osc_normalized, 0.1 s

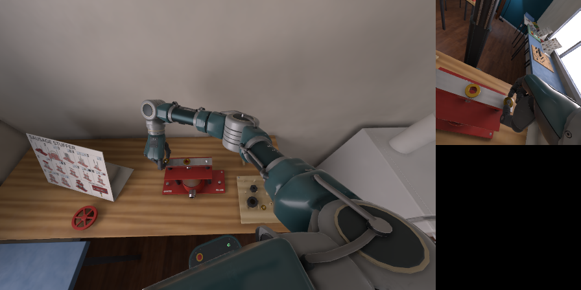R 485 76 255, -4 -5 -100, -88 47 1, 10, tips 18 29 107, 18 64 108, 6 45 64, -10 42 57, -22 41 52. Base. Camera 122 -25 840, 53 -19 -83, -33 -94 0

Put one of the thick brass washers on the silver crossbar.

[-0.002, 0.000, -0.014, 0.000, 0.000, 0.000, 1.00, 0.000, 0.000, 0.000, 0.000, 0.000, 0.000, 0.000, 0.000, 0.000, 0.000, 0.000, 0.000, 0.000, 0.000, 0.000, 0.000, 0.000, 0.000]
